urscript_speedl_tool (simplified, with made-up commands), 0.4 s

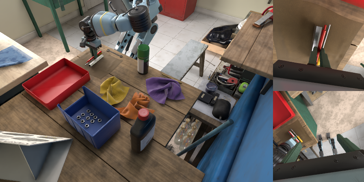R -451 457 1064, 0 100 0, -60 0 80, 110. L -269 711 919, 0 100 0, -83 0 56, 10. Base. Camera 750, -1 75 66, 100 1 0

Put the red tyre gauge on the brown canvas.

right: speedl(in_tool([0.000, 0.000, 0.000, 0.00, 0.00, 0.00]), a=5)
right: rq_move(0)
left: speedl(in_tool([0.002, 0.000, 0.008, 0.00, 0.00, 0.00]), a=5)
left: rq_move(255)
set_base([0.000, 0.000, 0.000])
